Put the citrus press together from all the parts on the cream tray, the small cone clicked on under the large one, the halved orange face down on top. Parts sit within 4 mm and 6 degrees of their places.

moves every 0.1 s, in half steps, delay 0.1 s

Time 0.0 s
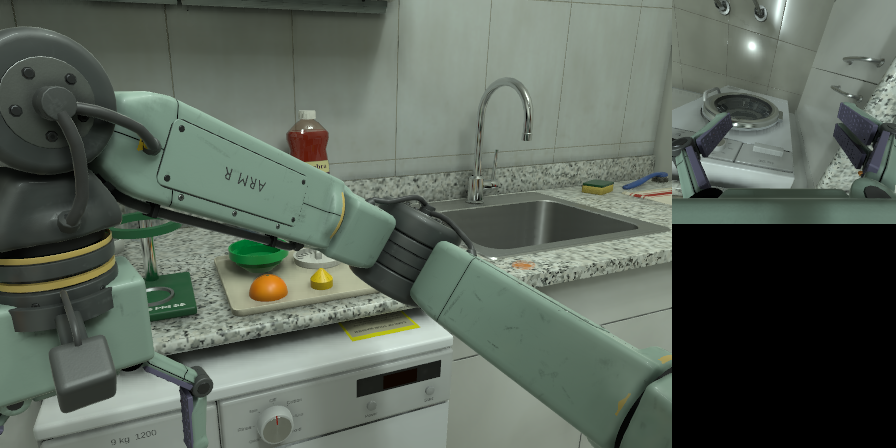C516 R460561308500600500418500442120e517540364

hold
B504500495
B515499483
B530497466
B544495451
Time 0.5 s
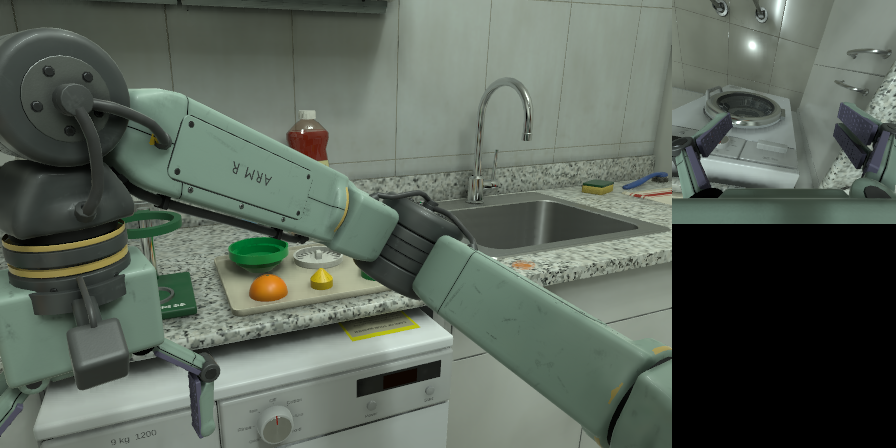C516 R460561320500600501415500447120e521540374

B552494442
B558493436
B556493437
B551494442
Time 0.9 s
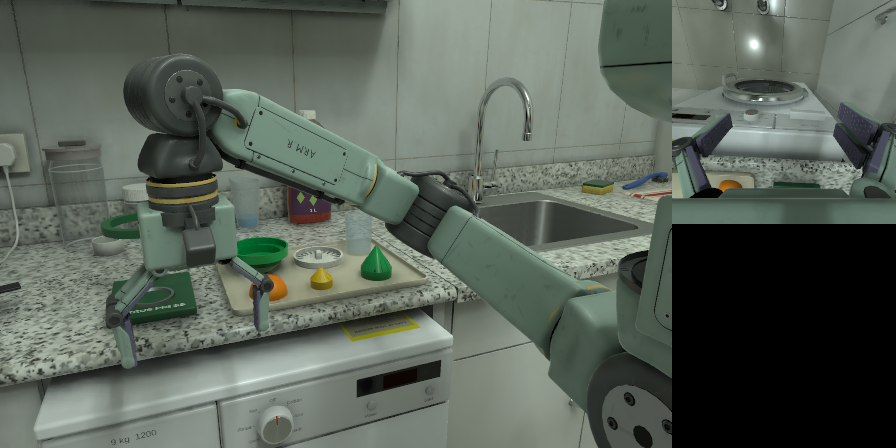C516 R466561366500600500407500463120e535541407

B543495450
B529497466
B514499483
hold
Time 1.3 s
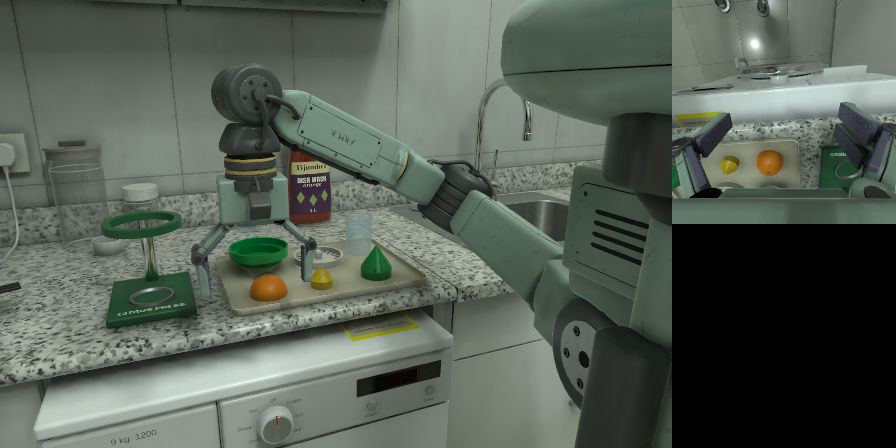C516 R474561393500600499403500474120e547541426

hold
hold
hold
hold
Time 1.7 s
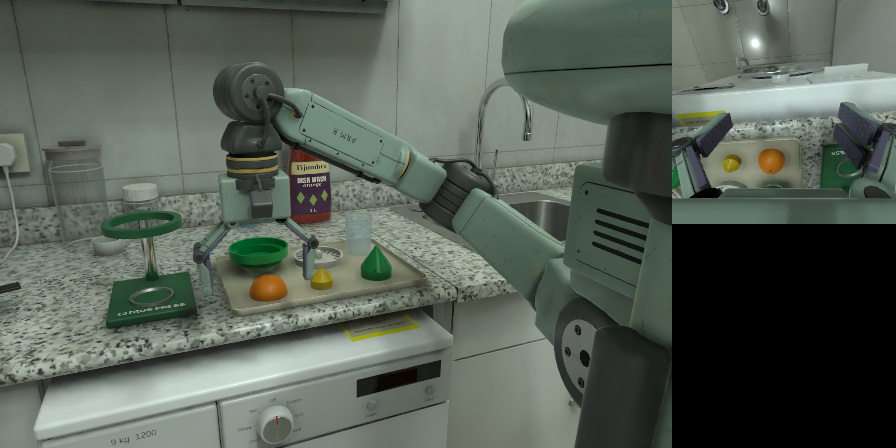C516 R474561391500600500404500474120e547540425

R502500504501504502460e512492501
R506498508500510504460e525482502
R511496519500518509460e546476503
R515496528501524511463e563466502
R519494531500528513500e576458498
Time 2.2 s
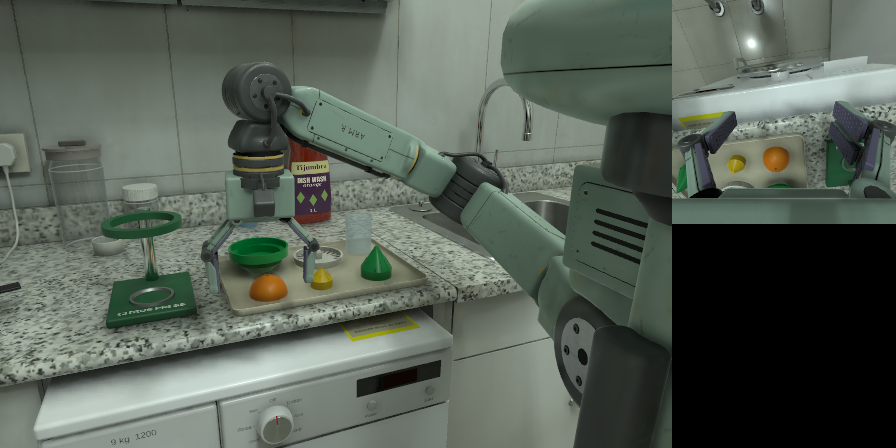C516 R475561395495600501402495483103e556535426

R522492534500532515500e583454493
R523494536500534515500e576472494
R520494535500534515500
R519494536501534517500
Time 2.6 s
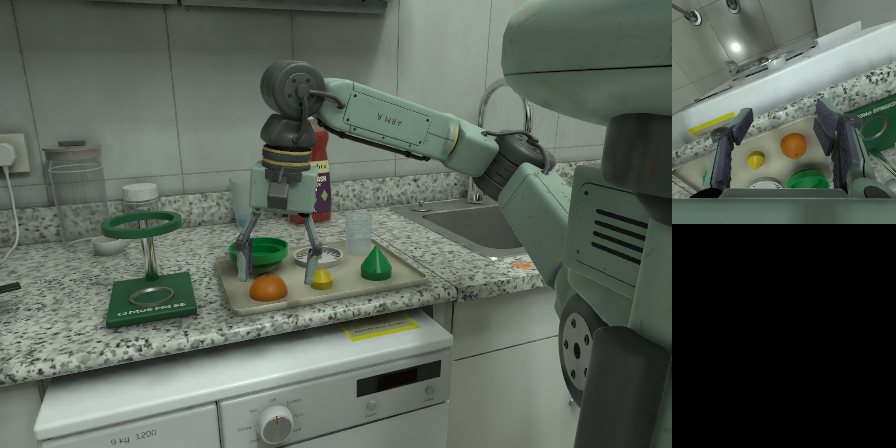C516 R480559402485599503401485507078e572529425

R521494536501534517500
R521494536500534515500
R521494536500534515500
R520494535500532515500
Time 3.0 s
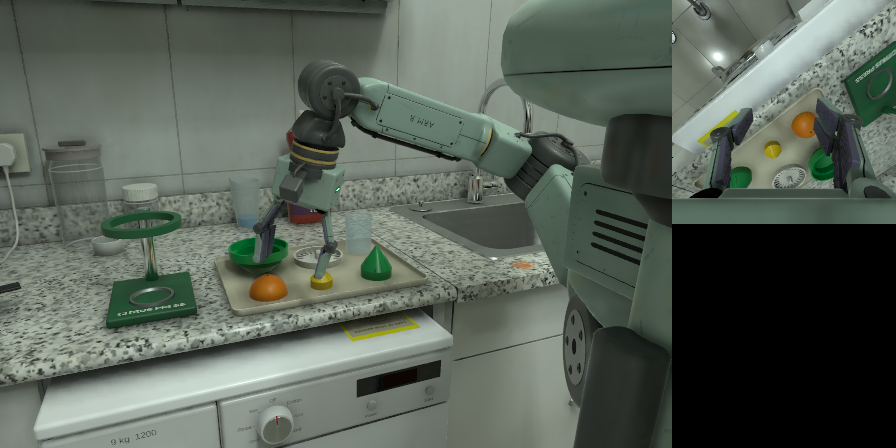C516 R484558410475596509409473532078e584531424

R521494536500532515500
R521494536500534515500
R521494536500534515500
R521492536503534516500
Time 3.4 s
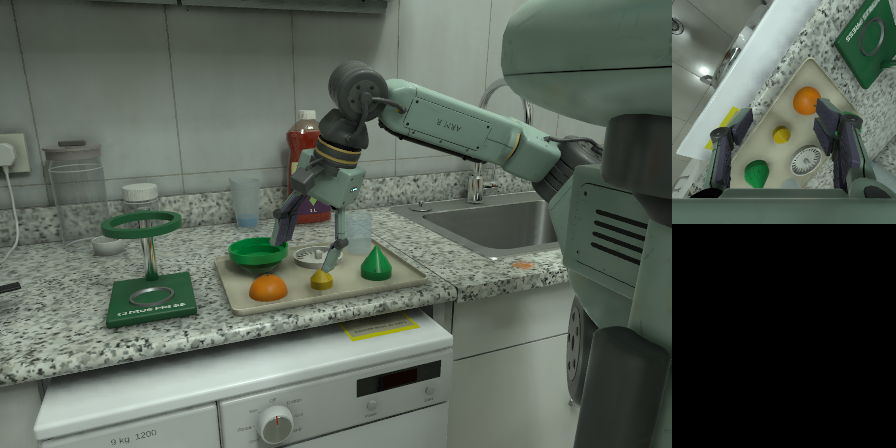C516 R489557418467593517424463553078e594532421

R520494535502534514500
R521494536500534515500
R521496536499532516500
R521496536499532518500
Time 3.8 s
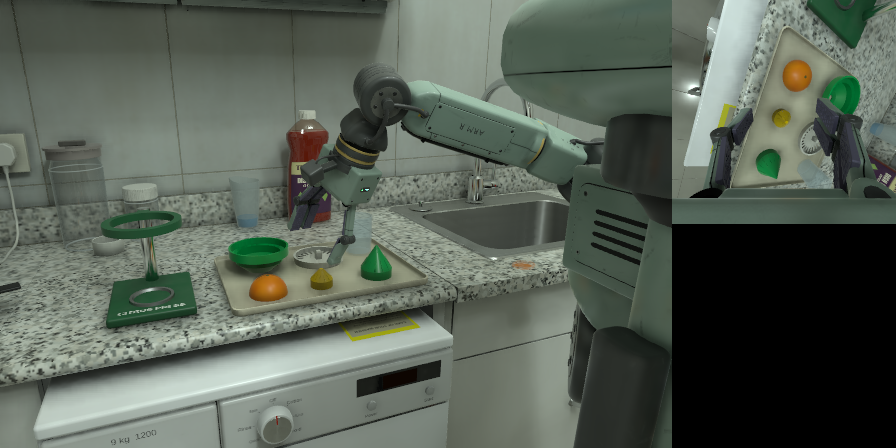C516 R493555426462588527444455570078e602533419

R523496536499532518500
R523496536499532518500
R521498536498532519500
R522500538496530520500e529526491
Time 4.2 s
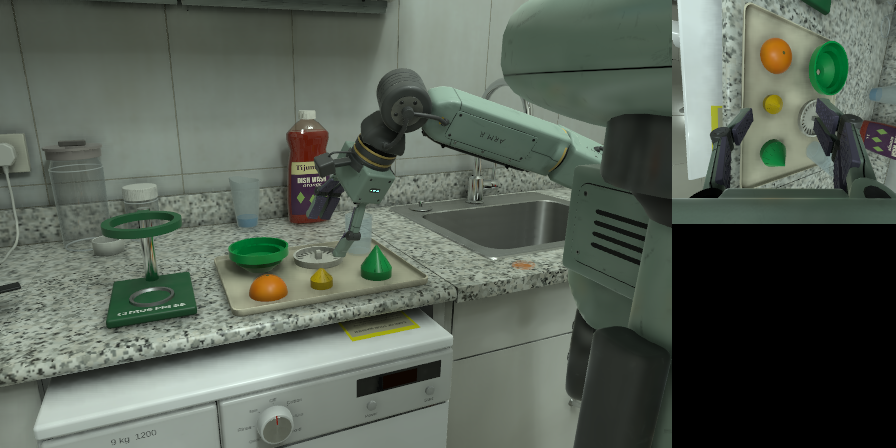C516 R498555434457583536470449581078e610536416

R521500536496528520500
R524500537495530522500
R523502536496530524500
R522502538496528524500
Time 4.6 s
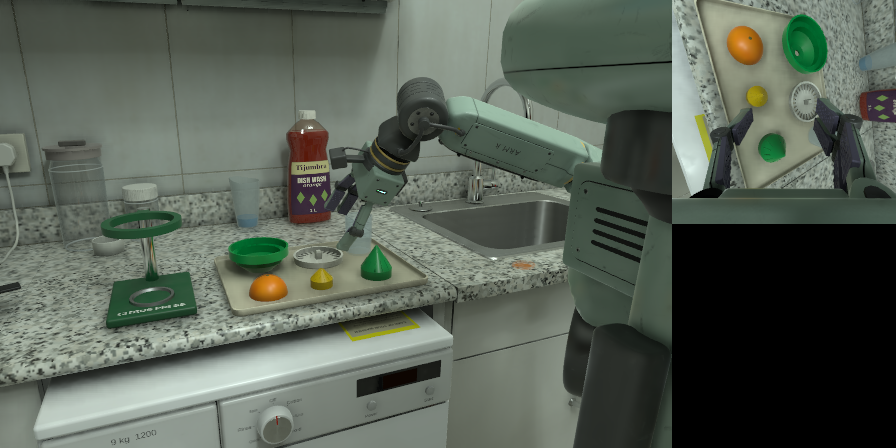C516 R503555442453577543497450587078e616543413

R521502536494528525500
R521504536492528526500
R521506536494524525500
R523506536494524525500
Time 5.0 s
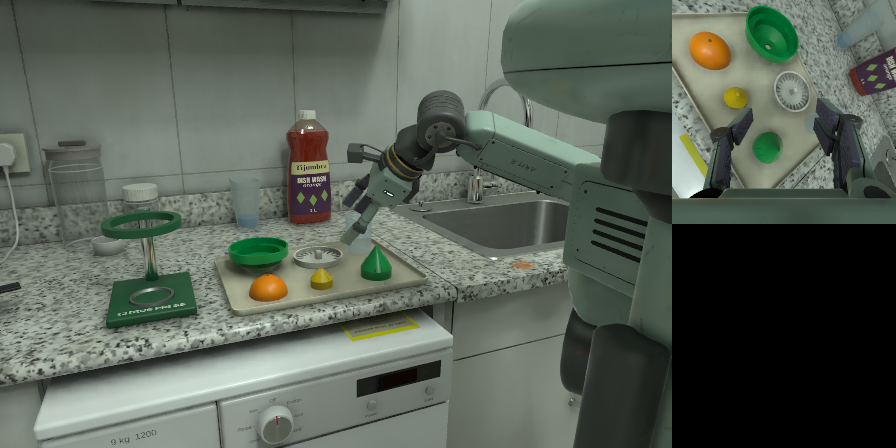C516 R508555450449570549524456587078e622551410

R523506536493524528500
R520506535493524528500
R520506535493522528500
R520508535493522528500
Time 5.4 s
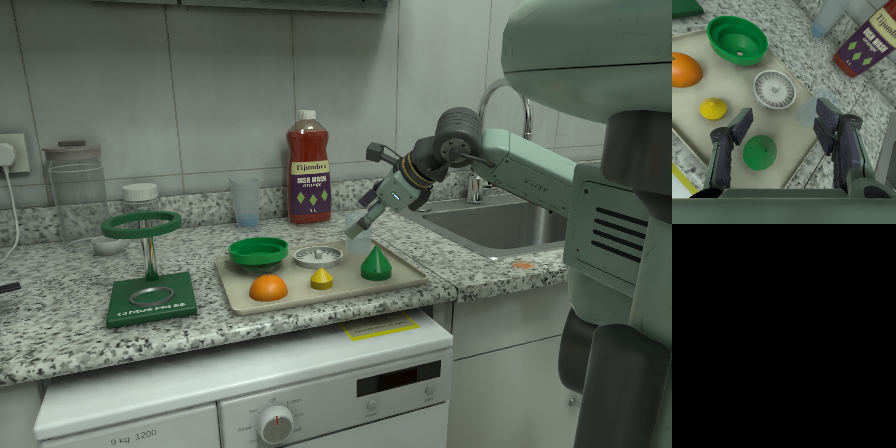C516 R513557457445562555547468582078e626560407

R523508536493524528500
R521508536493524528500
R520506535493522528500
R521506532493520528500
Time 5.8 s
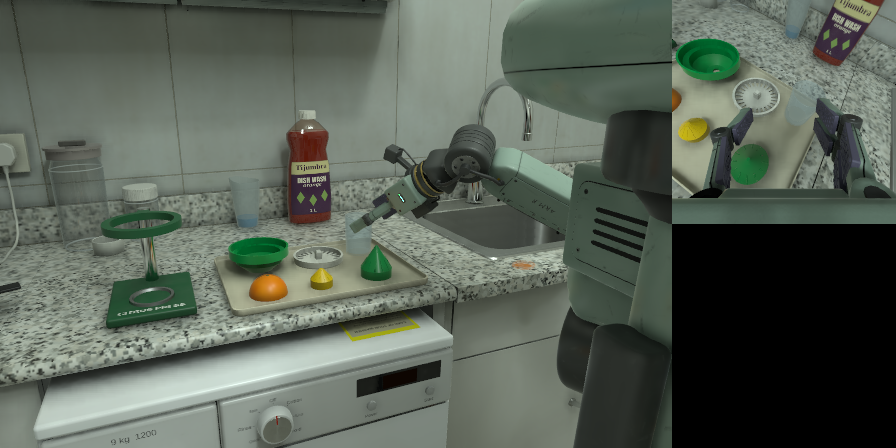C516 R517558465443554562565485574078e628571404

R520506528494520525500
R513504523497514517500
R507502515498508510500
hold
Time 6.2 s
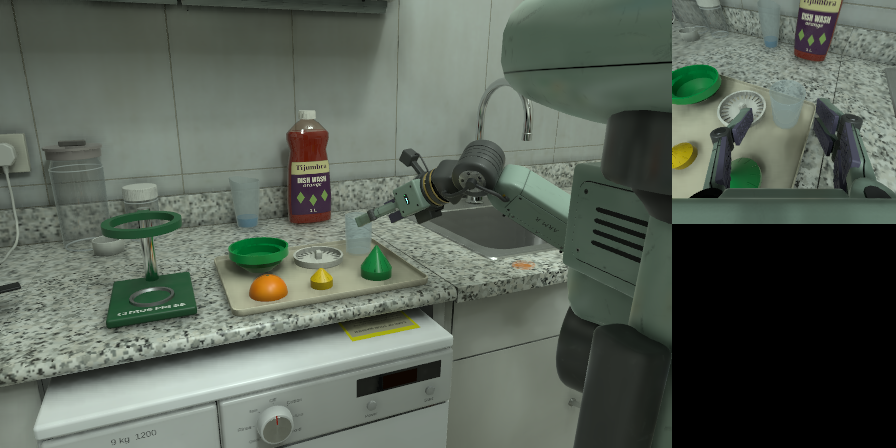C516 R521559471442547566575499566078e628578402

hold
hold
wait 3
R501500497
hold
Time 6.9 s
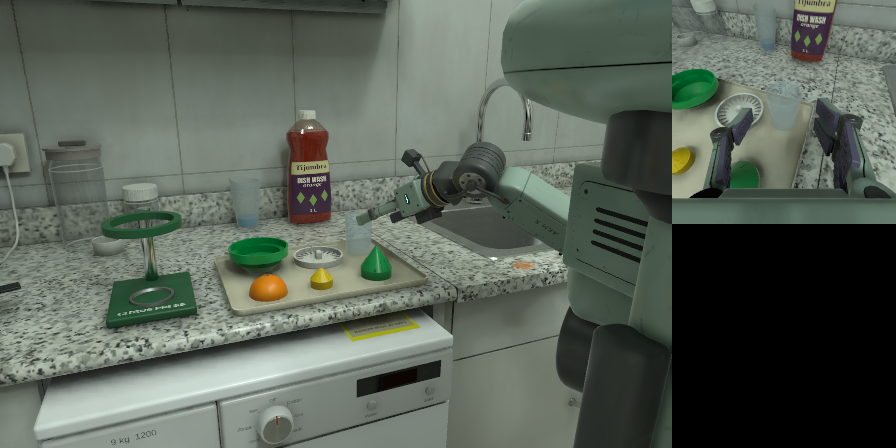C516 R521559471442547567576500565078e628578402

R500500500
hold
hold
R494506507
R487514515
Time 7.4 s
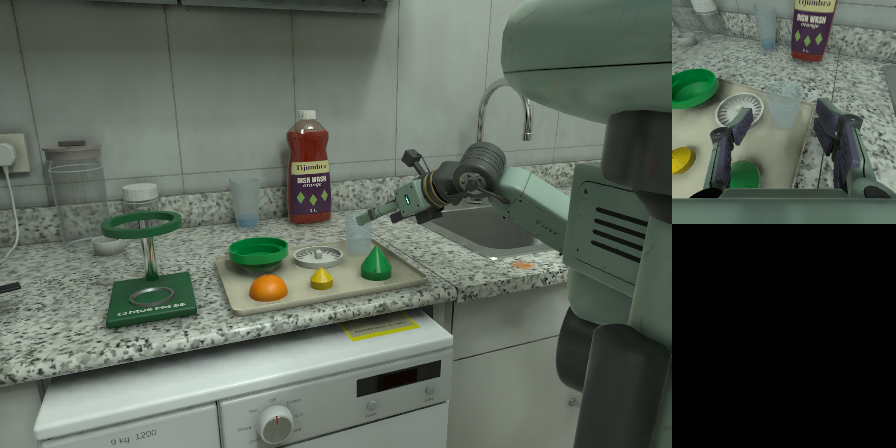C516 R521560471442547567576500565078e627578402

R480524523
R475528527
R472530530
R472532530
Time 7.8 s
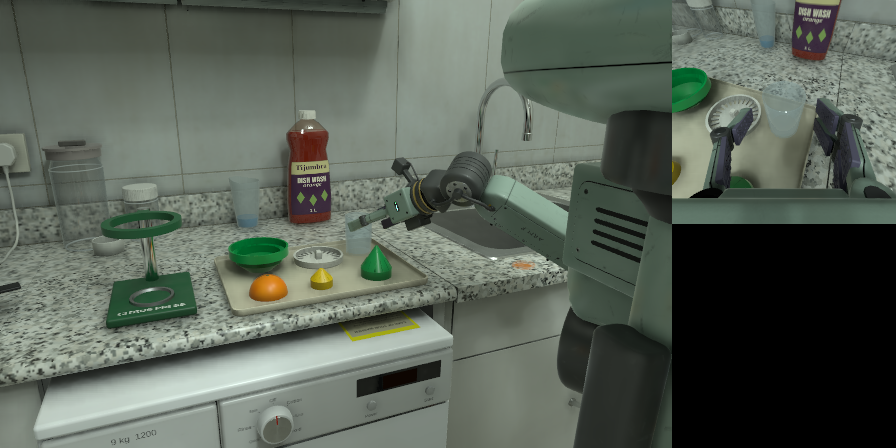C516 R515566477442547567576500565078e623581405

R476524524
R485516516
R493508508
hold
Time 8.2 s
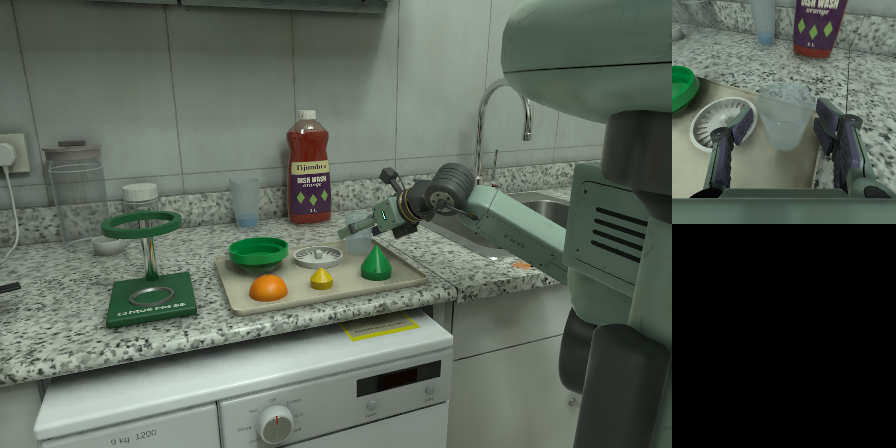C516 R512570481442547567576500565078e620583407

hold
R502500499500502500474
hold
R500500500500500500500
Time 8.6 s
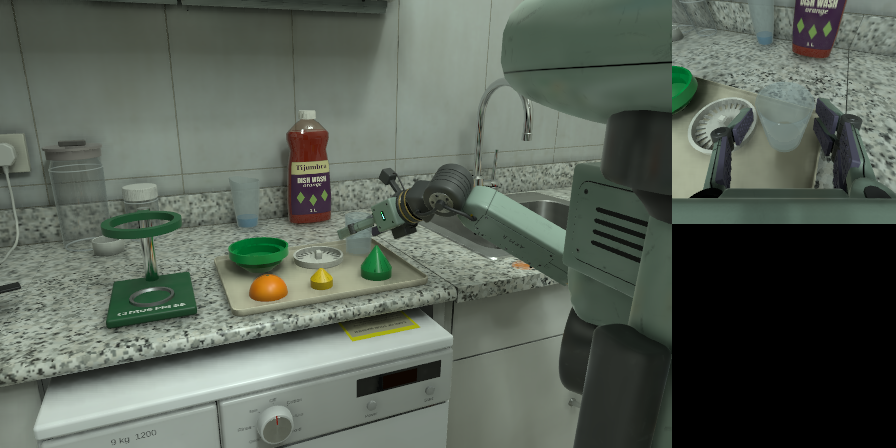C516 R512570481443547567576500565072e620583407

hold
hold
hold
hold
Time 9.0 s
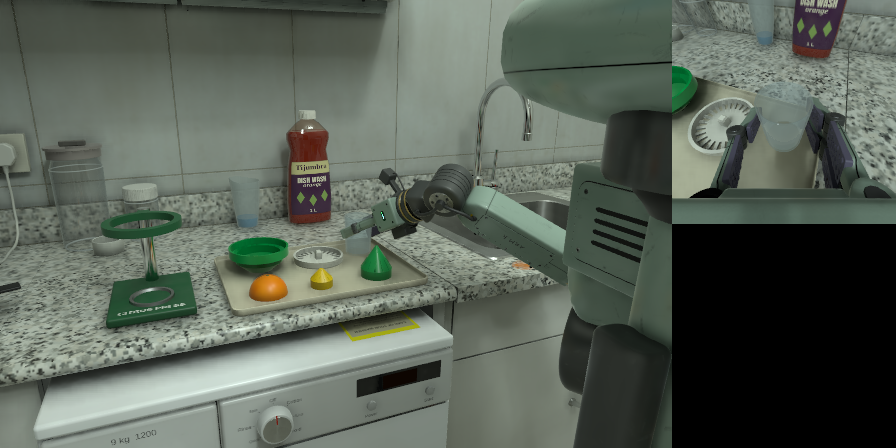C516 R512570481443547567576500565055e620583407

R500500500500500500496
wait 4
R501488497
R503472497
R502446490
R495430480
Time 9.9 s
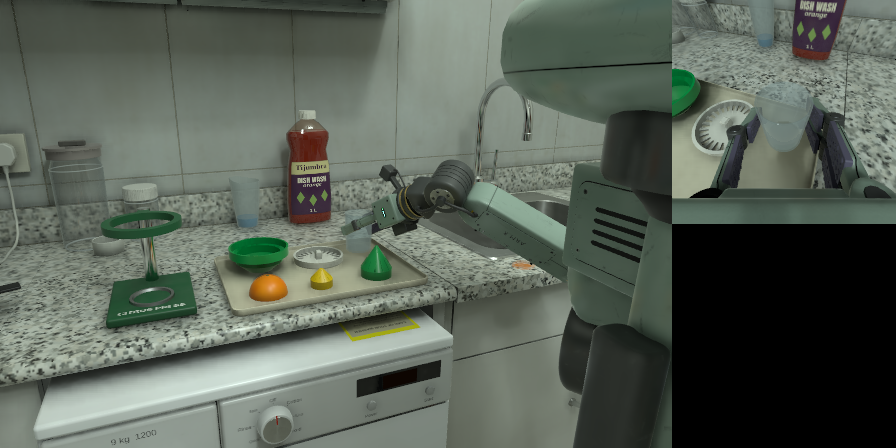C516 R512566481443547567576500565055e620579408

R470438459
R446460439
R431482431
R427494428
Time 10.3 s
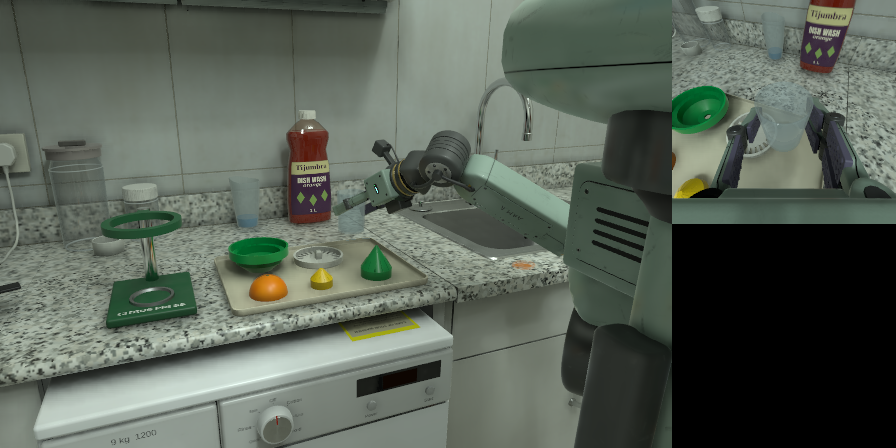C516 R504554470443547567576500565055e614570414

R425500427
R424500425
R422500426
R425500427
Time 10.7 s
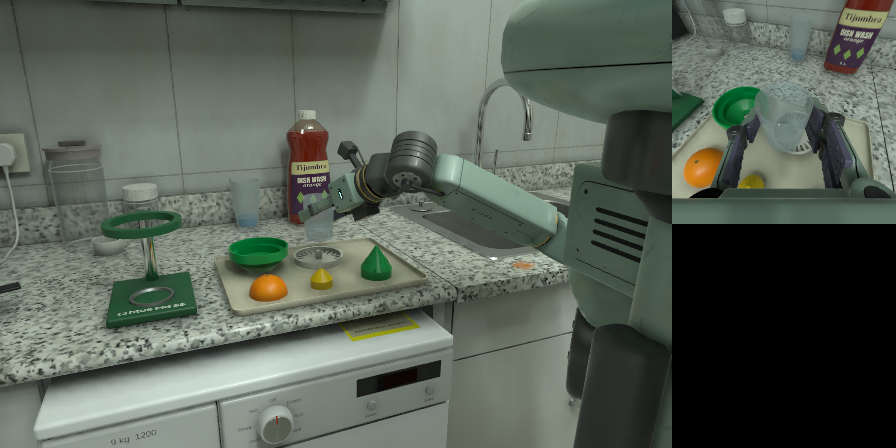C516 R488554454443547567576500565055e601565422

R424500425
R425500427
R425502429
R425508429
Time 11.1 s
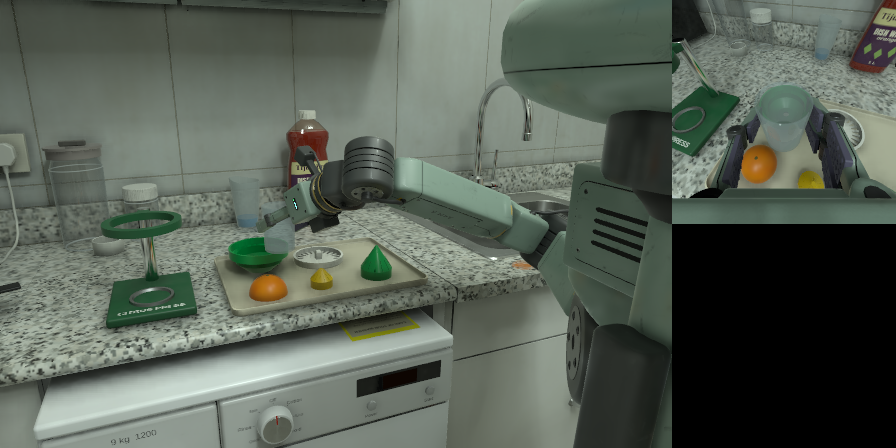C516 R471554438443547567576500565055e582559428

R423514432
R424522436
R429526442
R436530448e427474494
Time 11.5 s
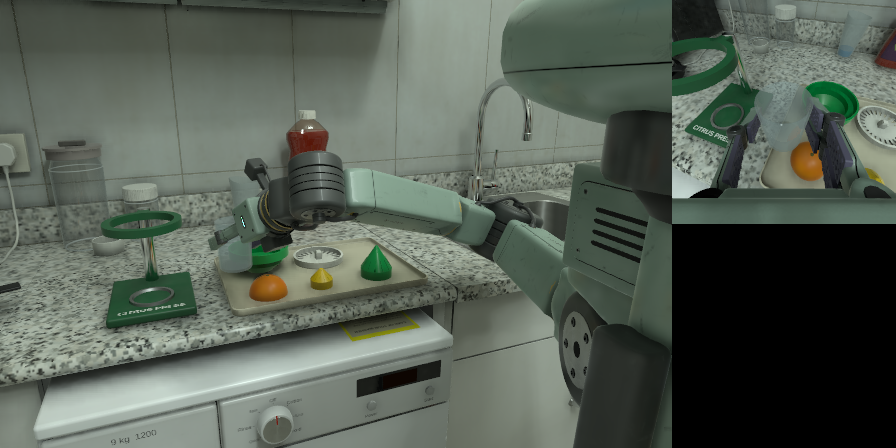C516 R455558424443547567576500565055e560555429

R454524466e458462495
R473514479500498500500e476476496
R490506492e493492499
hold
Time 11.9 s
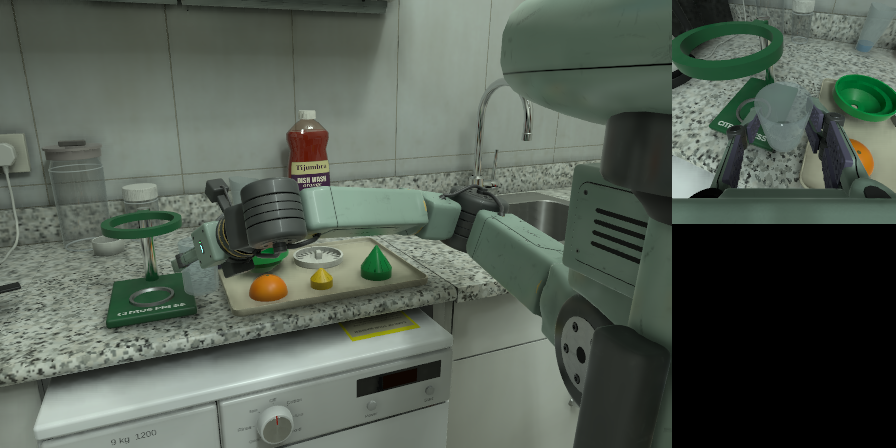C516 R446562417443547567576500565055e553550428

hold
R500500500
R497500499
R489500501
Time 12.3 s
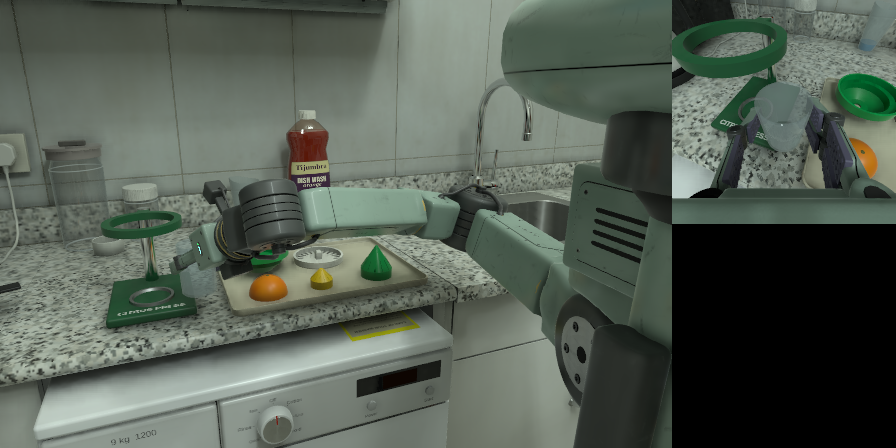C516 R446562417443547567576500565055e553550428

R476502505
R456504505
R439504506
R435502508
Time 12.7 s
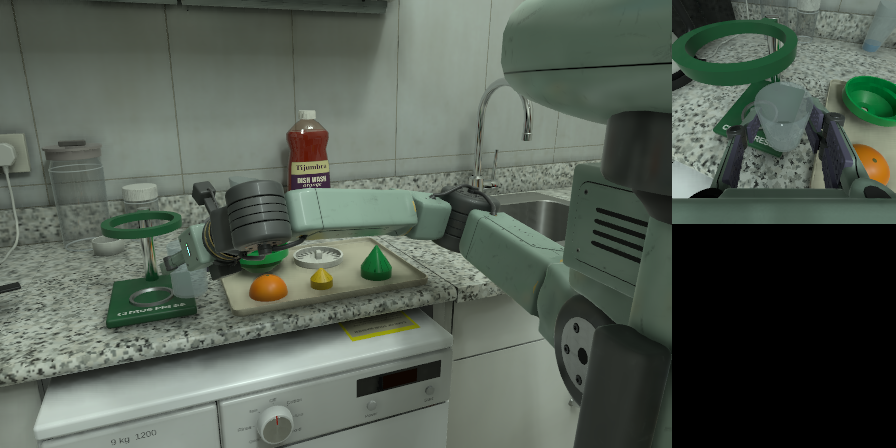C516 R439563418443547567576500565055e546550426

R440502508
R454506506
R467508504
R483512501
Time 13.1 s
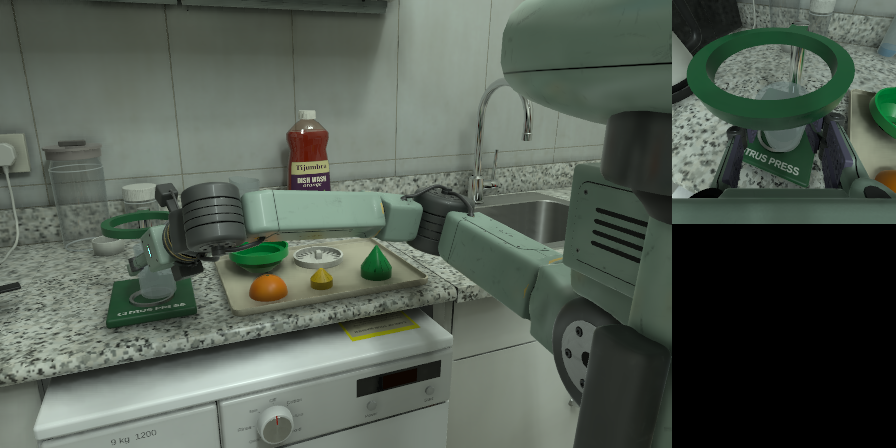C516 R427564419443547567576500565055e538550424

R496512500
R500508500
hold
hold
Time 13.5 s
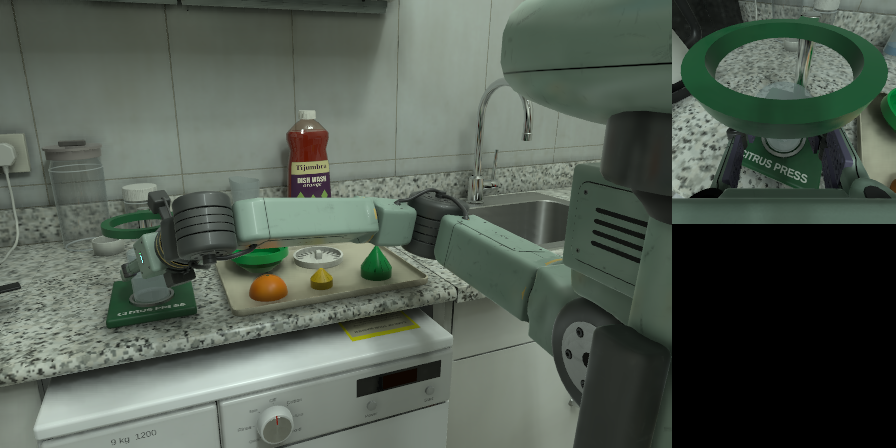C516 R426566420442547567576500565055e538551424

R500502500500500500519
hold
hold
hold
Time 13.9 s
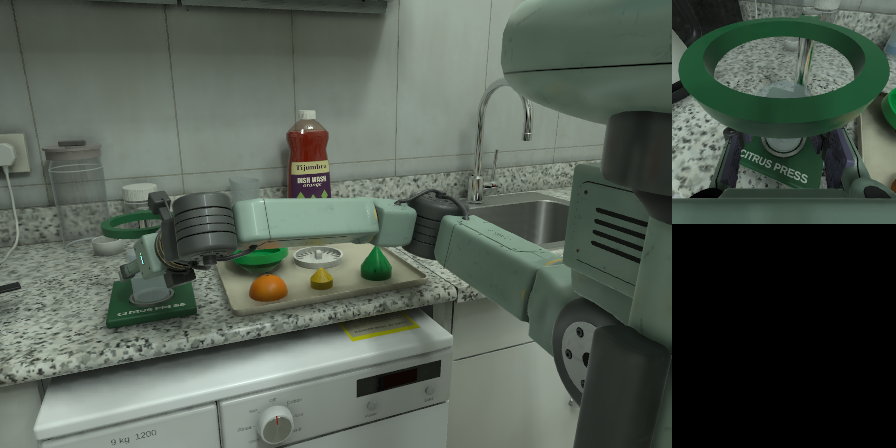C516 R426566420442547567576500565068e538551424

hold
hold
R505498496
R512494488
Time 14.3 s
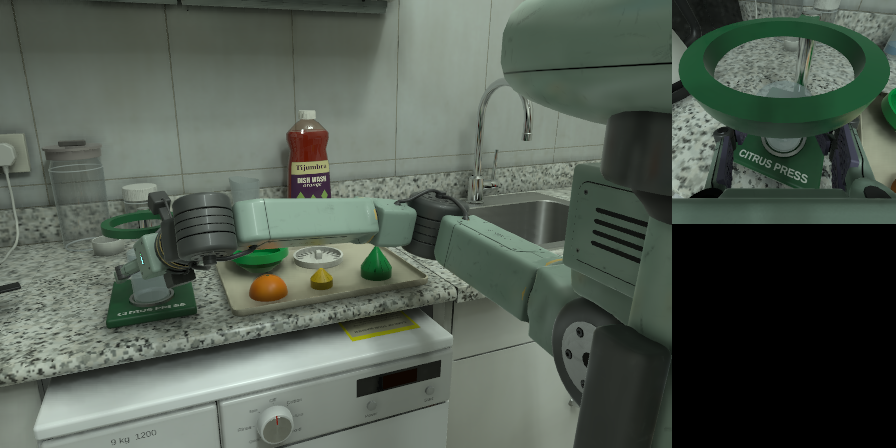C516 R426566419442547567576500565074e538551424

R525488473
R539480456e506476499
R555476462496498495500e531454505
R571476492491494489500e563458513
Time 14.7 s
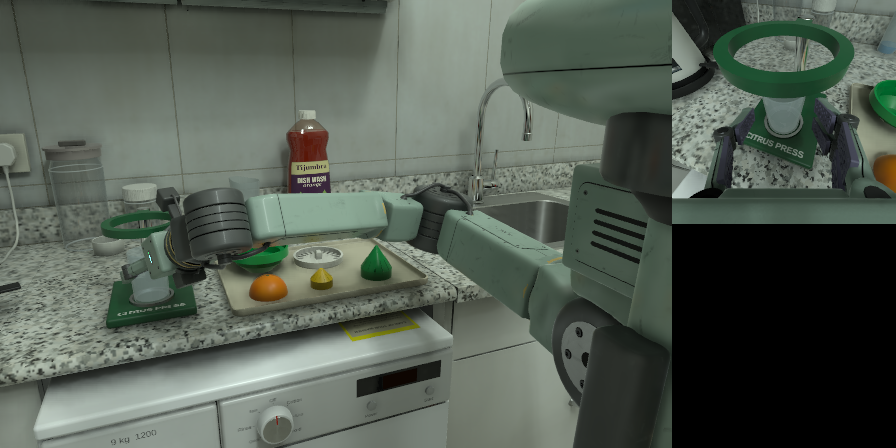C516 R434563412442548566575500566074e541546425

R578480526484492485540e587478517
R572488557480490481540e596502517
R566492576479488479540
R562494582479488479540
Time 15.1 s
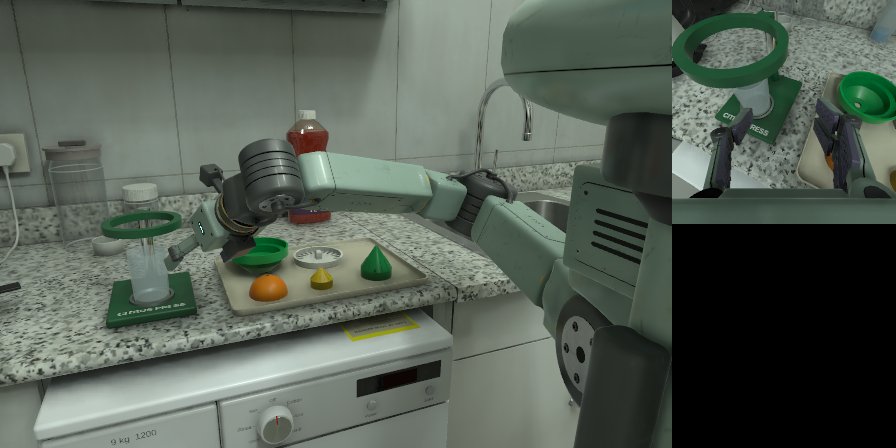C516 R450559422445563555570499571085e561545428

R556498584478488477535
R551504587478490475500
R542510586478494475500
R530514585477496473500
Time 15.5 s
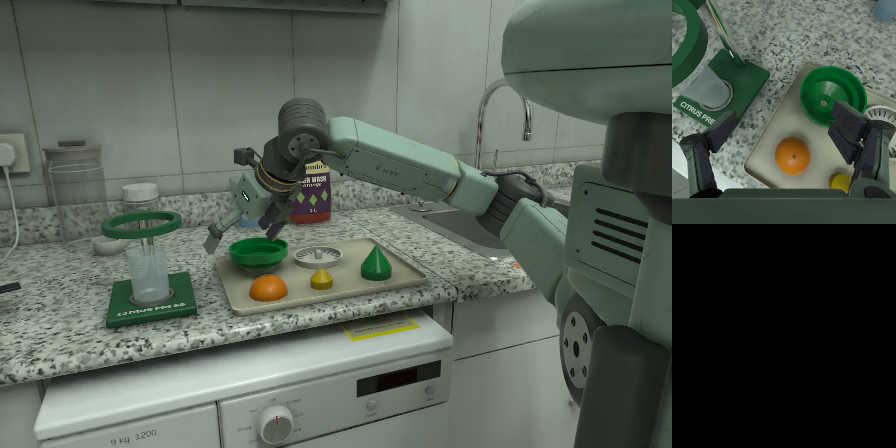C516 R461560440454580539564500577118e571546428

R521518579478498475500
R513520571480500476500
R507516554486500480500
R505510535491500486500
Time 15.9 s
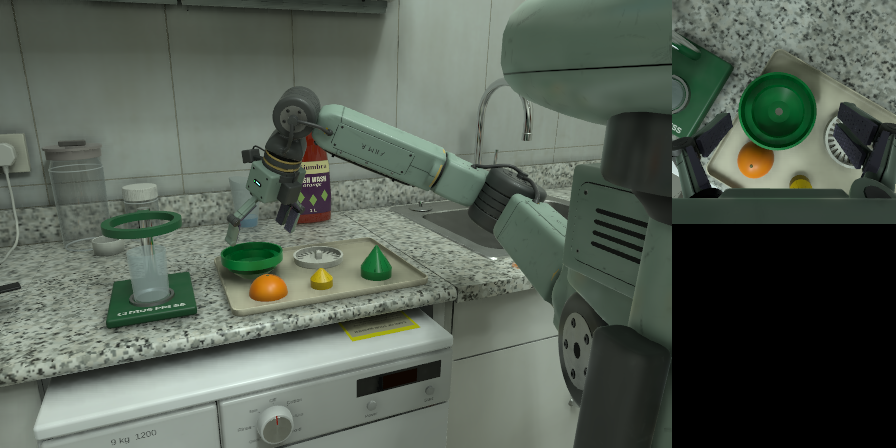C516 R464564455469592525563501577120e565543428

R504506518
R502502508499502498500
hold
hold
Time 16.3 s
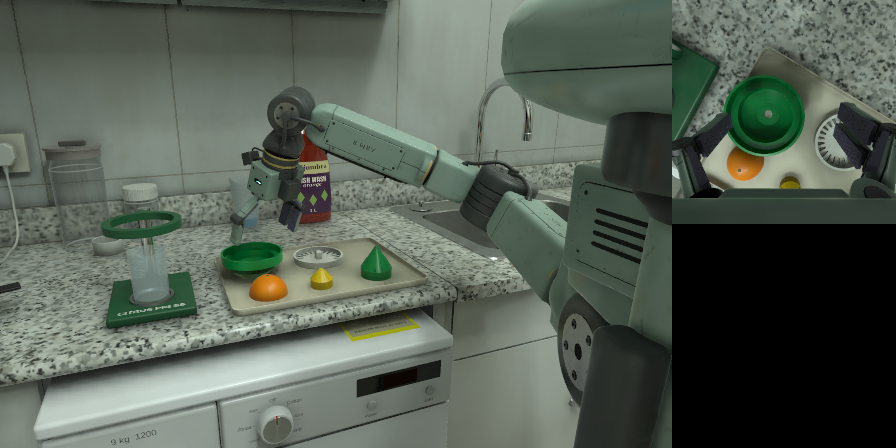C516 R465565458472593523564501577120e564542428

hold
R496504491
R491512480500498500500
R483526473500496500500
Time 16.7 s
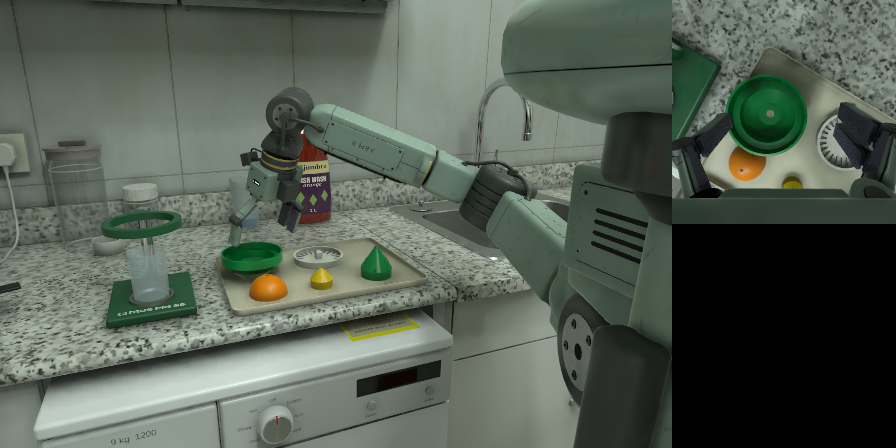C516 R464566456472593523563500577120e563543428

R479536472
R482536484e490526502
R489528496
R496516502
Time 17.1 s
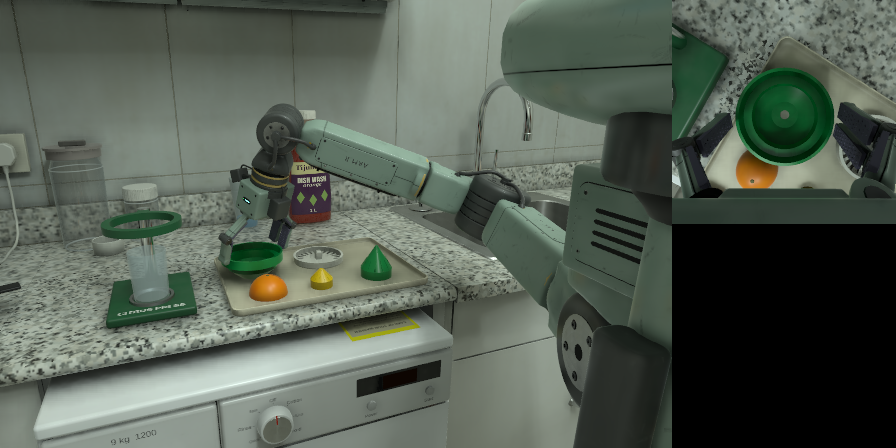C516 R460573452472593522562500578120e561547428

hold
R500500500
R501500502500498500489
hold
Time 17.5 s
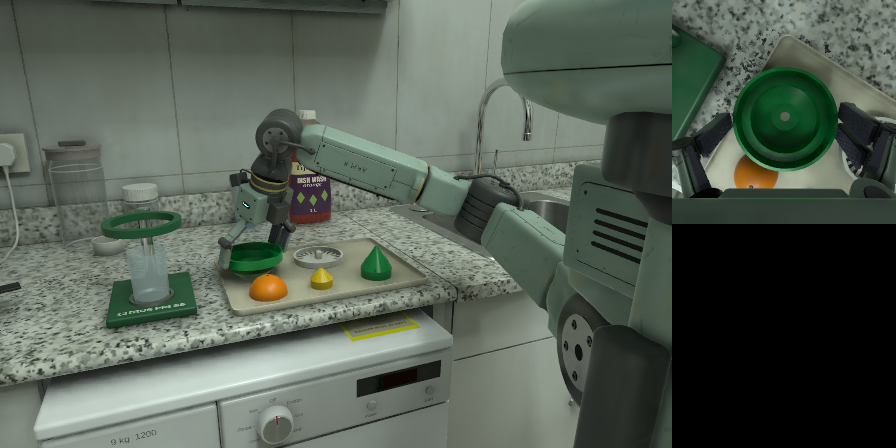C516 R460573452472593522562500578119e561548428

R500500500
hold
hold
hold
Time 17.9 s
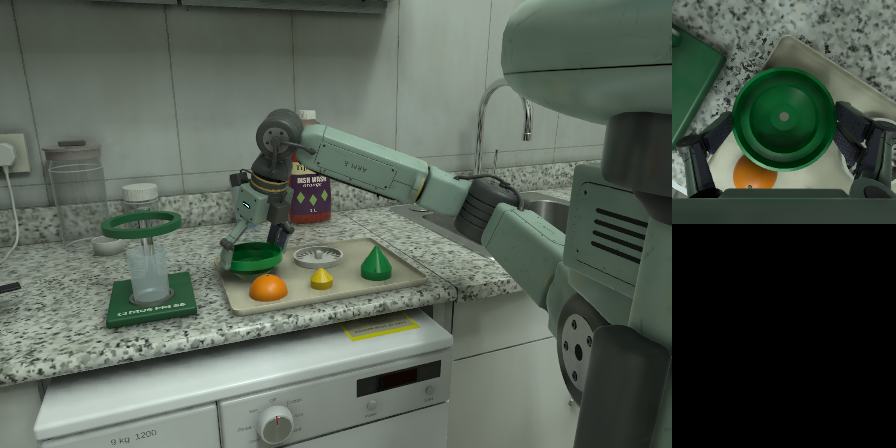C516 R460573452471593522562500579113e562548428

R500500500500500500494
hold
hold
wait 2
R500486500
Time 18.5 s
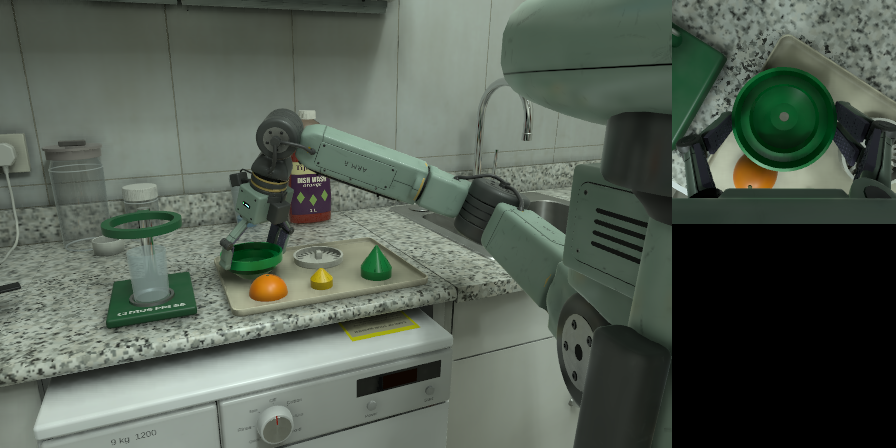C516 R460573452471593522562500579112e562548428

R499470498
R495444494
R489422490
R478406481
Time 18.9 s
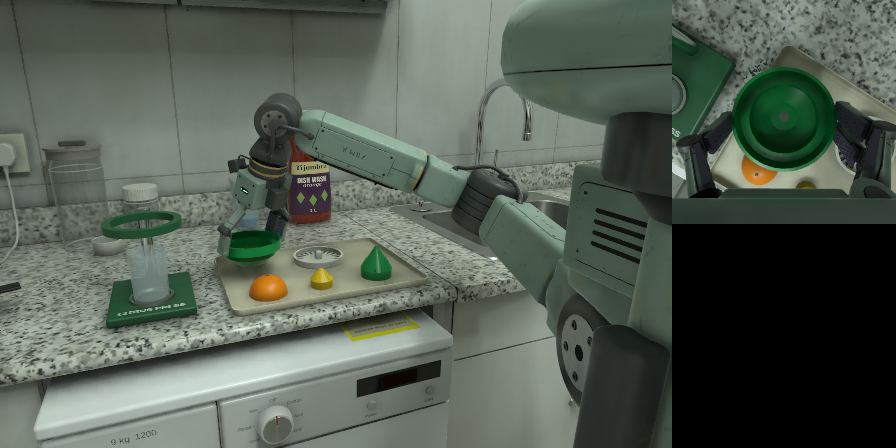C516 R459562451471593522562500579112e559541427

R470404474
R463408467
R456410461
R447424452
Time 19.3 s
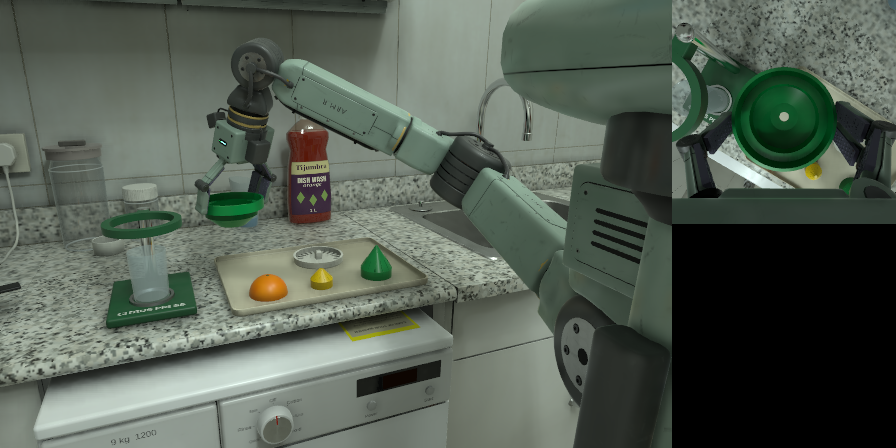C516 R451542444472593522562500579112e547528422

R437442443
R427468437e424476464
R422488430
R428502434
